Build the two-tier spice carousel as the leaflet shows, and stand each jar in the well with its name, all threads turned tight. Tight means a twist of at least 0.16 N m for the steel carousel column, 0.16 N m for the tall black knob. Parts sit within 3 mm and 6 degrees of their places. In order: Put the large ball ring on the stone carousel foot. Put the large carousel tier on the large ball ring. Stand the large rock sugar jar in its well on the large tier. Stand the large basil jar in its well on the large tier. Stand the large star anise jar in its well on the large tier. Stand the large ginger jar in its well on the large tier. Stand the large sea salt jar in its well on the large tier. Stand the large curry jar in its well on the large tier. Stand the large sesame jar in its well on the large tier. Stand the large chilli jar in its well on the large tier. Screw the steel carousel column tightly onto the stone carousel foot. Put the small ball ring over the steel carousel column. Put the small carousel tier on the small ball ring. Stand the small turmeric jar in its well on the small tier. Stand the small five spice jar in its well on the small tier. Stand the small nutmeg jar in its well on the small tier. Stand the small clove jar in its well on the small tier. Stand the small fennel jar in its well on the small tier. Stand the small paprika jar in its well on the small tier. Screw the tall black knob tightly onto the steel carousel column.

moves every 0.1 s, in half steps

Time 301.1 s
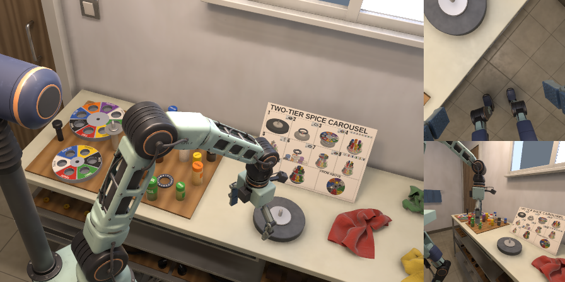C544 R543771442500600500560500420138e477654407

hold
B501501504
B503505514
B505511527
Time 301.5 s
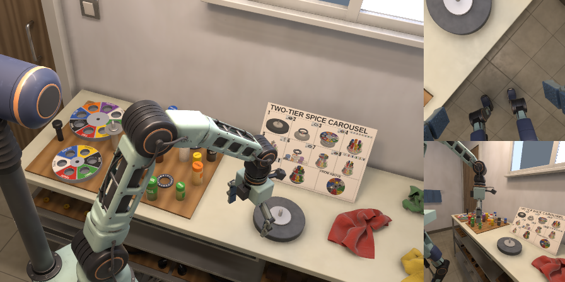C544 R541771446499600500562501422138e477654409

B507516540
B510520551
B511524561
B512527567
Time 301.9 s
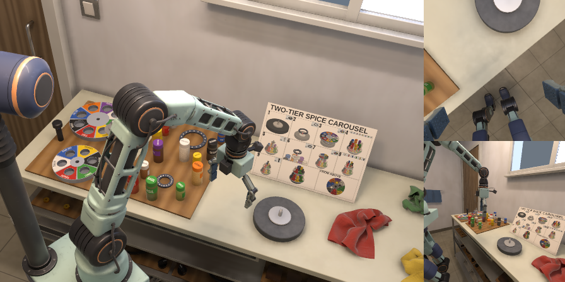C544 R530771468499600500573501431138e470654423

B513529570
B513530574
B513529572
B512528570
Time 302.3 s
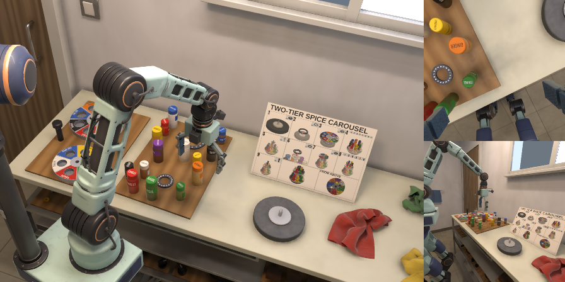C544 R501771503500600500587500451138e457654442

B511526565
B510522556
B509518546
B507513535
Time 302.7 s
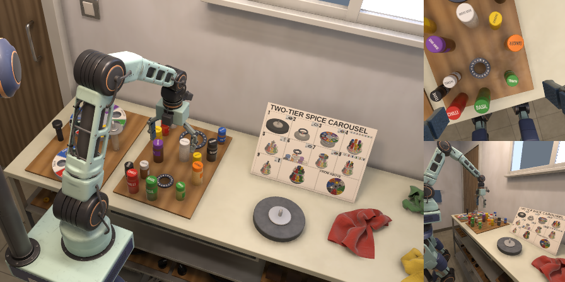C544 R479771521500600500594500466138e444654455

B504508522
hold
hold
hold
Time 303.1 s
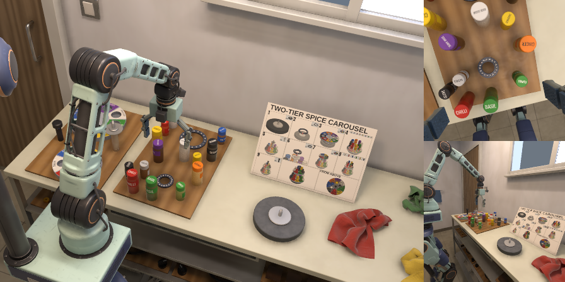C544 R475771523500600500595500469138e441654457

hold
hold
hold
hold
R508508523500502500500
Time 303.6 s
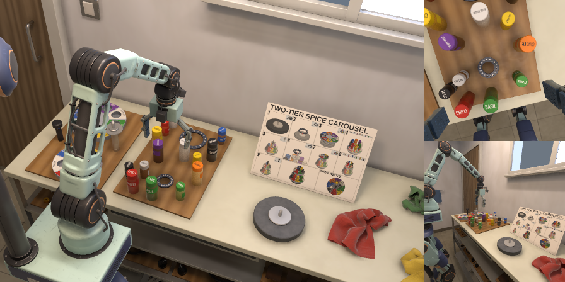C544 R475771523500600500595500469138e441654457

R517518547502504499500
R527530571504508499500
R534536588503510497500
R536540598503510497500
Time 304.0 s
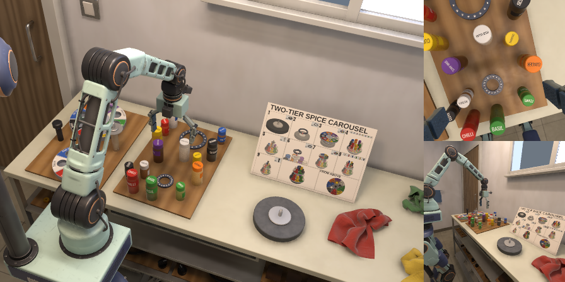C544 R481777538500600501593500463138e446662470

R535540602505508497500
R537540602507510496500
R537540602508510498500
R538542604508510498500
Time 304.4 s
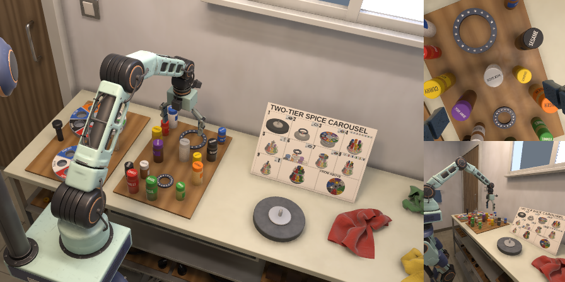C544 R488785560502600504590500457138e452677486

R537544602507510496500
R534552597507510496500
R529564585507510496500
R524582566505508497500
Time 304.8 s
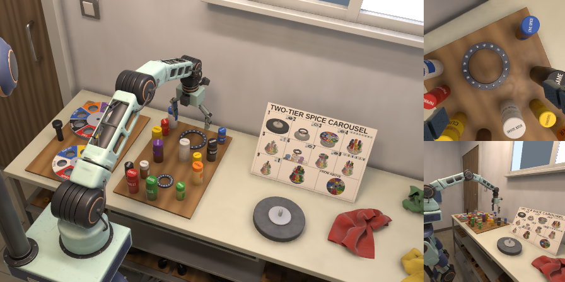C544 R496797580504600507586500450138e457700500

R516592543
R508578523504500499500
R503554510
R501528502
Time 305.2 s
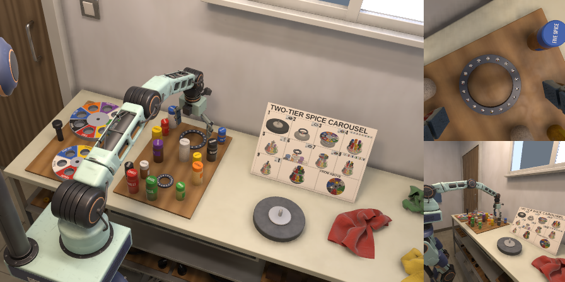C544 R498814586505600508586500448138e460716505

hold
hold
hold
R500518506
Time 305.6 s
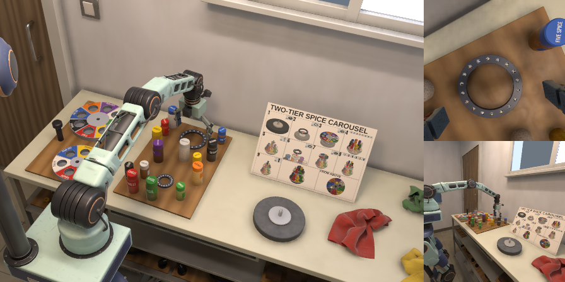C544 R498815586505600508586500449138e460716505

R499536513
R500546515
R500544515500498500500
R498540509
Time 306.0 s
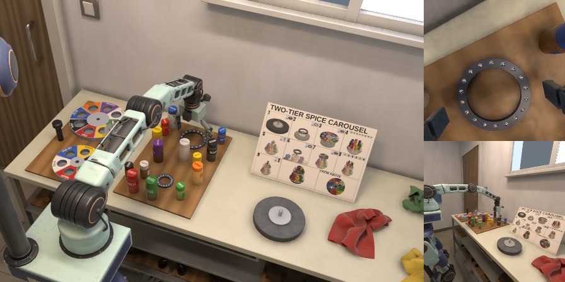C544 R498823589505600508586500449138e460727507

R499536504
R501520502
hold
hold
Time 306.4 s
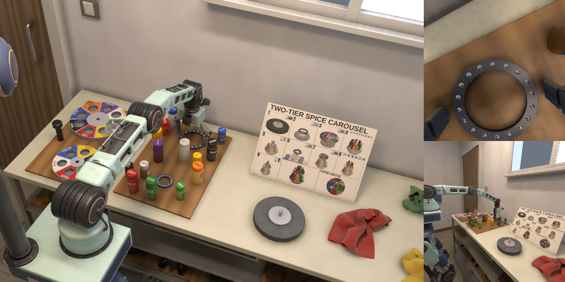C544 R498828590505600508586500449138e461732507

R500500500500500500472
hold
hold
hold
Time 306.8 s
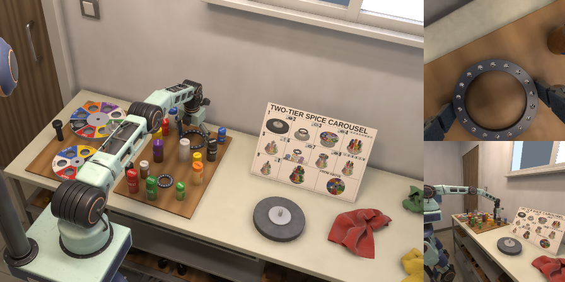C544 R498828590505600508586500449122e461731507

hold
hold
hold
R500504500500500500504
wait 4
R499476498
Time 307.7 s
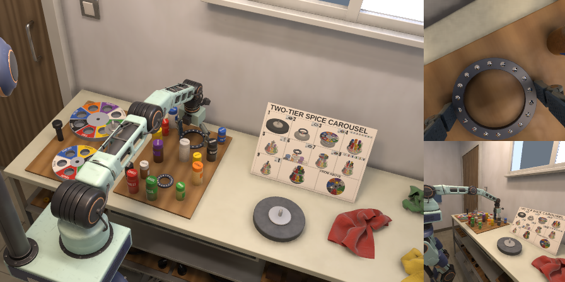C544 R498828590505600509586500449117e461731507

R499444498
R500406500
R503386495
R515386479
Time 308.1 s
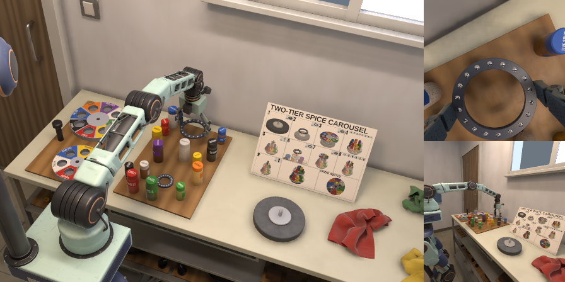C544 R498810590505599509586500449117e460717506

R530400459498502501500
R550434433498508501500
R566468414498512501500
R576494403500512500500
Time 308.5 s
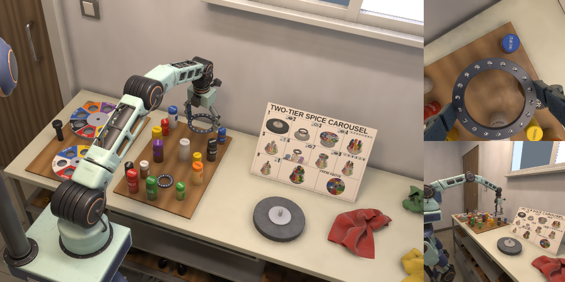C544 R509795576505600508584500445117e463699497

R575504401500510500500
R575510400498510501500
R575510401498512501500
R575510401498512501500
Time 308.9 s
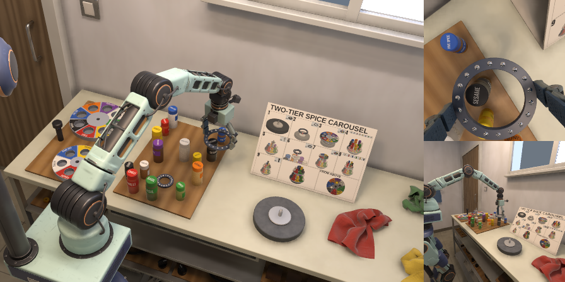C544 R525796554506600508579500438117e470690487

R574508404500510500500
R577508399499510498500
R575508401498510501500
R574508404498510501500
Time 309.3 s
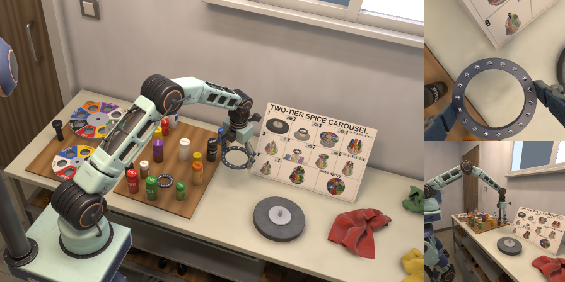C544 R542798533506600508574500432117e479687478

R574508404498510499500
R573508402499510498500
R573508402500510500500
R577510401500512500500
